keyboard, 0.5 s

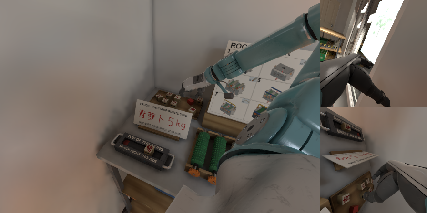R 129 392 532, 3 89 45, -100 -1 8, 29, tips 15 17 124, 15 77 125, 7 43 74. L -412 465 -129, -82 35 46, 54 15 83, 96, tips 15 12 123, 21 -106 124, 4 -106 125. Base. Head -50 41. Camera 548, 0 65 76, 100 0 0

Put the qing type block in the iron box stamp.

R> d26 f58 w32 e30
